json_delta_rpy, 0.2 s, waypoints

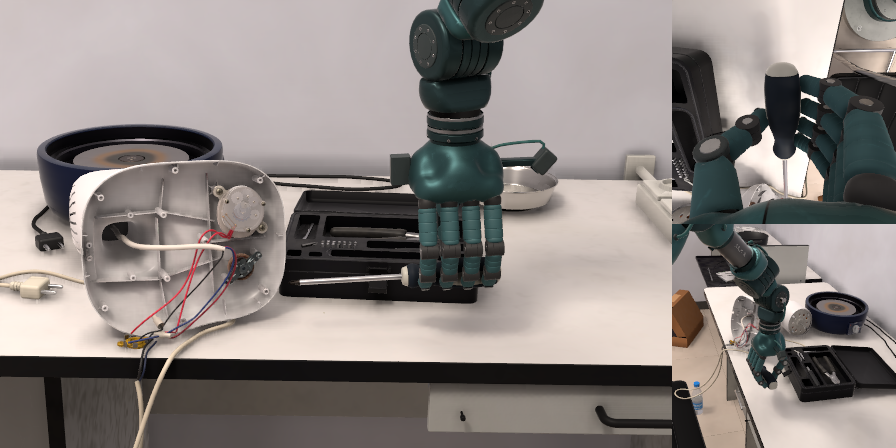R 511 263 86, 0 -5 -100, -100 -7 0, 24, tips 0 -23 144, 35 20 147, 12 21 147, -12 19 147, -35 16 147. Camera -571 403 510, 94 -1 -33, 0 -100 2

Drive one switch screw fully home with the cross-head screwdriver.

{"arm": {"position": {"x": -0.1, "y": 0.6, "z": 0.8}, "rotation": {"roll": -0.1, "pitch": 0.0, "yaw": 0.0}, "grip": 0.07, "thumb": {"thumb_x": 0.0, "thumb_y": 28.4, "thumb_z": -13.0}, "index": {"index_x": 0.0, "index_y": -12.5, "index_z": -3.9}, "middle": {"middle_x": 0.0, "middle_y": -12.6, "middle_z": -3.7}, "ring": {"ring_x": 0.0, "ring_y": -11.6, "ring_z": -3.6}, "little": {"little_x": 0.0, "little_y": -10.4, "little_z": -3.7}}}
